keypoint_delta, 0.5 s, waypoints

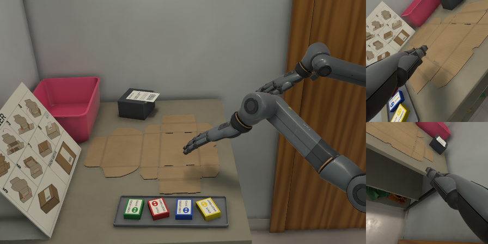R 347 717 1367, 0 100 0, -95 0 30, 28, tips 60 102 74, 33 140 100, 6 153 102, -22 144 98. L 95 717 1040, 0 100 0, 95 0 -30, 28, tips 58 -103 74, 33 -143 96, 6 -153 102, -22 -144 97. Base. Camera 1577, -1 50 87, 100 3 0

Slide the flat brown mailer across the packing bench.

R355532402477504510464492487t498501500i500503496m500500499r500500499 L385536459464504511501492548t500501500i500500500m500501500r500501501 B500500500
